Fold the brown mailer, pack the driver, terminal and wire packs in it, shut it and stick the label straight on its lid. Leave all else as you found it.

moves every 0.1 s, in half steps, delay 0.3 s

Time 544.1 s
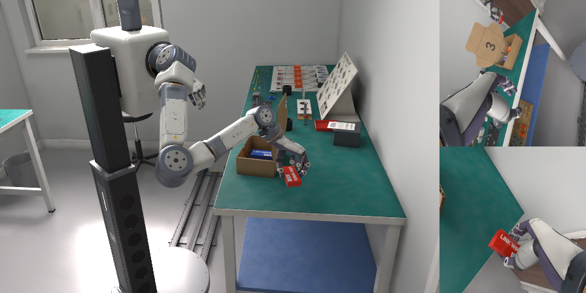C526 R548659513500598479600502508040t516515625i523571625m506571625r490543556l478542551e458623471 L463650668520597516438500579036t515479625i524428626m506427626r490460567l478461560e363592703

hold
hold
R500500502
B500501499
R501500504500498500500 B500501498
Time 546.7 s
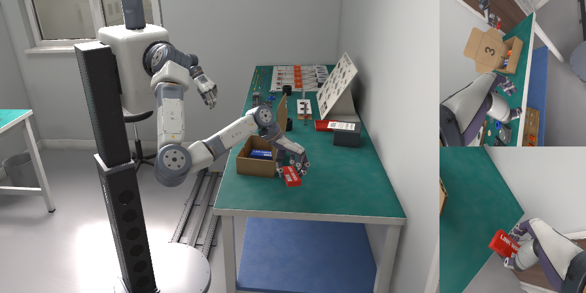C526 R547659513500598479600502508040t515515624i523570625m506571625r490543556l478542551e457623472 L478650667522597513450500587036t515479625i524428626m506427626r490460567l478461560e384591716

R518500525500490500500 B505507478
R518500527500490500500 B506507477
R519498528500490500500 B506508476
R520500526500490500500 B505508476
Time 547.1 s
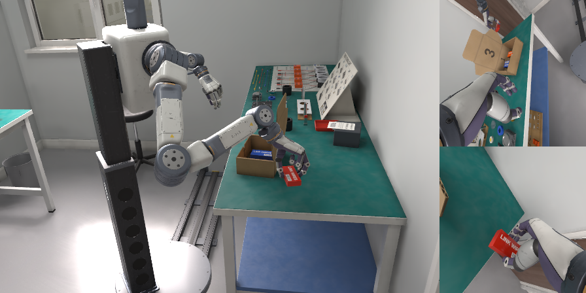C526 R547659513500598479600502508040t515515624i523570625m506571625r490543556l478542551e457624473 L484650666523597511455500590036t515479625i524428626m506427626r490460567l478461560e393591721

R521500528502490500500 B505508476
R521500528500490500500e533496499 B505508475
R521500528500490500500e534494498 B506509474
R523498530500490500500 B506509474
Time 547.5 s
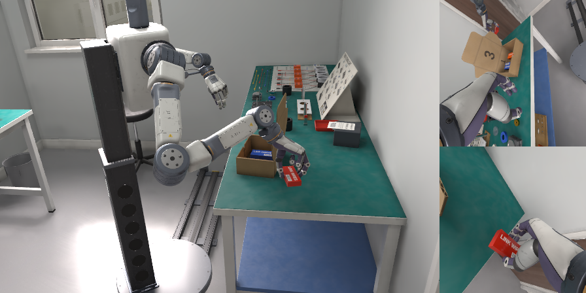C526 R547659513500598479600502508040t515515624i523570625m506571625r490543556l478542551e456624474 L490650665523597510462500592036t515479625i524428626m506427626r490460567l478461560e403591726

R523500530500490500500 B505509474
R523500530500490500500 B505509474
R523500528500490500500 B505509474
R525498529502488500500 B505510474
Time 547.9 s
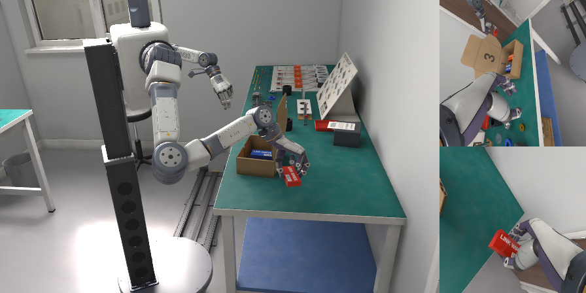C526 R547659513500598479600502508040t515515624i523570625m506571625r490543556l478542551e455623475 L496650663524597508468500595036t515479625i524428626m506427626r490460567l478461560e414592730

R525500529502488500500 B504510474
R526500531500488500500 B504510474
R526500531500490500500 B505510473
R527500529500490500500 B505510473
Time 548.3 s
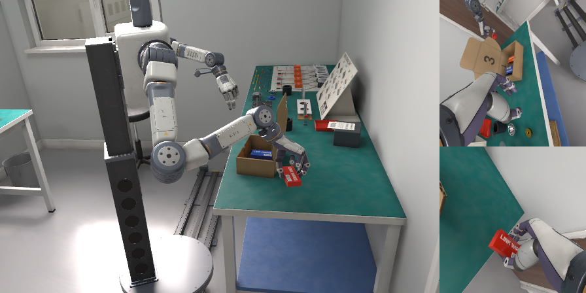C526 R547659513500598479600502508040t515515624i523570625m506571625r490543556l478542551e453623477 L503650661525597506476500597036t515479625i524428626m506427626r490460567l478461560e426592734

R529500528500490500500 B503510474
R529500528500488500500 B503510474
R525498529500488500500 B504510474
R527500529500490500500 B504510474
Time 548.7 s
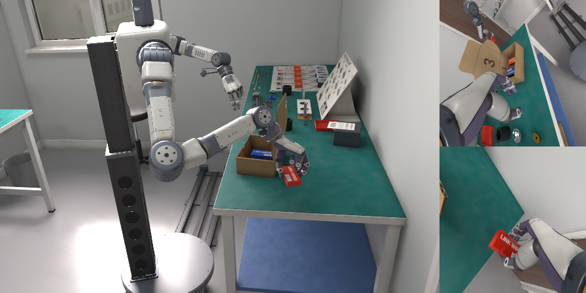C526 R547659513500598479600502508040t515515624i523570625m506571625r490543556l478542551e452624481 L508650659525597504483500599036t515479625i524428626m506427626r490460567l478461560e437592737

R529500528500490500500 B503510474
R529500528500490498500 B502510474
R527498527502490498500 B502510474
R527498527502490500500 B503510475
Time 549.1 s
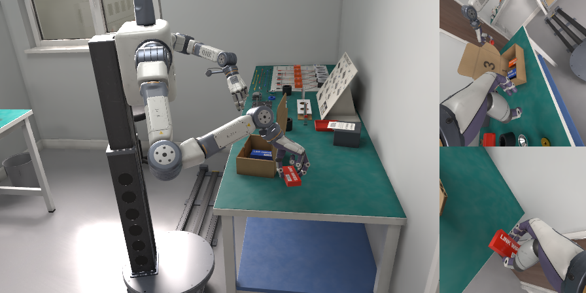C526 R547659513499598479600502508040t515515624i523570625m506571625r490543556l478542551e451626485 L513650656525597502491500600036t515479625i524428626m506427626r490460567l478461560e448592739

R529500526500490500500 B502510476
R531502528500490500500 B502510476
R527500527500490500500 B502509477
R526498525500490500500 B501509477
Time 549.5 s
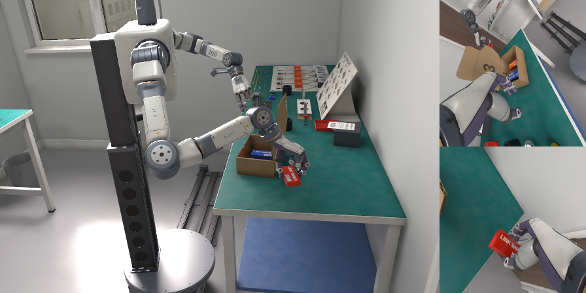C526 R547658513500598480600501507040t515515624i523570625m506571625r490543556l478542551e449627489 L517650653526597500498500600036t515479625i524428626m506427626r490460567l478461560e459592741

R526500523500490500500t500512499 B501508478
R526500523500490500500 B502508478
R528500522500492500500 B501508479
R526500523500492500500 B500508480
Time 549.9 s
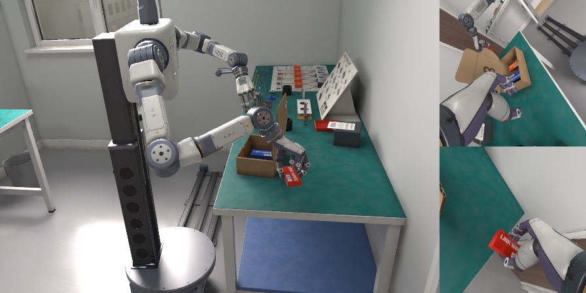C526 R547659513500598479600502508040t515515624i523570625m506571625r490543556l478542551e447628493 L521650650525597499505500600036t515479625i524428626m506427626r490460567l478461560e468592742

R522498524500492500500 B501508481
R521498522500492500500 B501507481
R525500519500492500500 B500507482
R524502517500494500500 B500506483
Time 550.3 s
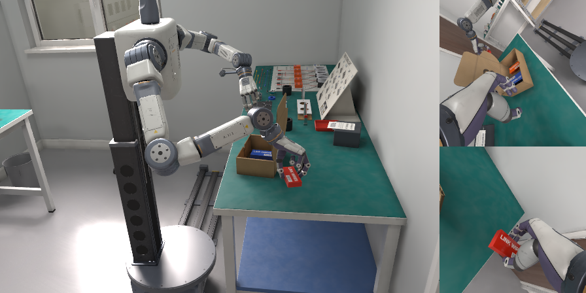C526 R547659513500598480600502508040t514515624i523570625m506571625r490543556l478542551e446629497 L524650647525597497511500599036t515479625i524428626m506427626r490460567l478461560e477592742

R521500518500494498500 B500506484
R519500518500494500500 B500506484
R518498516500494500500 B500506485
R520500514500494500500 B500505486
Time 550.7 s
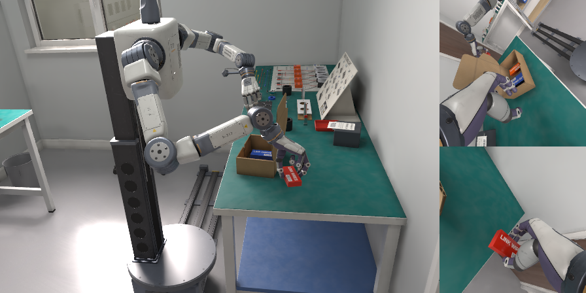C526 R547659513500598480600502508040t514515624i523570625m506571625r490543556l478542551e446630501 L526650644525597496516500599036t515479625i524428626m506427626r490460567l478461560e484592741

R518500514500494500500 B500505488
R515498513 B500504489
R513500511500496500500 B500504489
R513500511500496500500 B500503490
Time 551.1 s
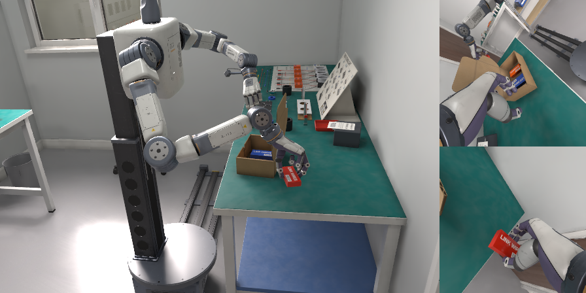C526 R547659513500598479600502508040t514515624i523570625m506571625r490543556l478542551e445630503 L528650641525597495520500598036t515479625i524428626m506427626r490460567l478461560e490592740

R512500509500496500500 B500503491
R510500508500496500500 B500503493
R510500506 B500503494
R508498506 B500502495
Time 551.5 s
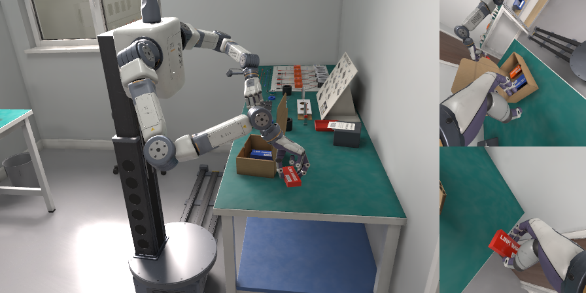C526 R547659513500598479600502508040t514515624i523570625m506571625r490543556l478542551e445630505 L529650640525597494523500597036t515479625i524428626m506427626r490460567l478461560e494592740

R505498505500498498500 B500501495
R503500503 B500501496
R502500502
R502500502
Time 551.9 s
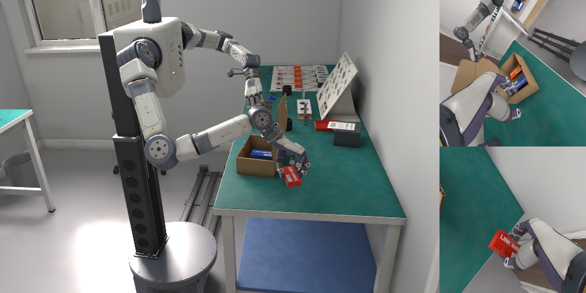C526 R547659513500598479600502508040t514515624i523570625m506571625r490543556l478542551e445630507 L529650639525597493525500597036t515479625i524428626m506427626r490460567l478461560e496592739

hold
hold
hold
R489500505500496500500
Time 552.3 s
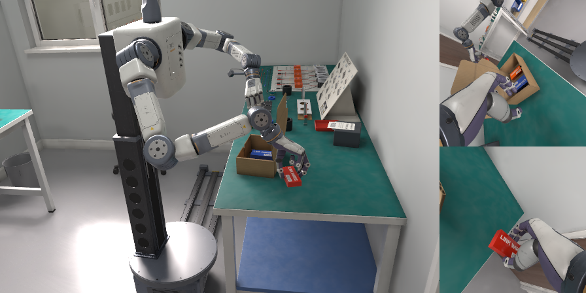C526 R547659513500598479600501508040t514515624i523570625m506571625r490543556l478542551e445630507 L529650638525597493526500597036t515479625i524428626m506427626r490460567l478461560e497592739

R476500512500492500500
R454502523500488500500
R436502533500482500500
R418504544500476500500
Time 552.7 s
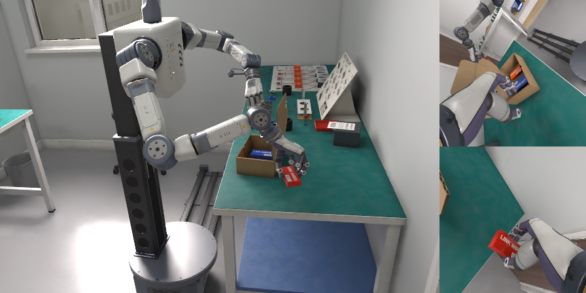C526 R546659513501598479600501510040t514515624i523570625m506571625r490543556l478542551e444630507 L529650638525597493526500597036t515479625i524428626m506427626r490460567l478461560e497592739

R404504549502472500500
R399504552502472500500t502514498i500493498m500494498
R401504551502470500500t502516497i499492498m500493498
R406504554500470500500t502518497m500492498
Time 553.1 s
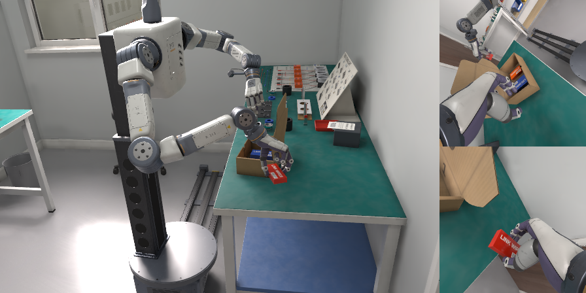C526 R533659521504598479597501523040t514515624i523570625m506571625r490543556l478542551e433630504 L529650638525597493526500597036t515479625i524428626m506427626r490460567l478461560e497592739

R414504555500470500500
R435504564500470500500t501517497
R459504573502470502500t501515498m500493498
R493502586502468502500t501511498i500494499m500495498
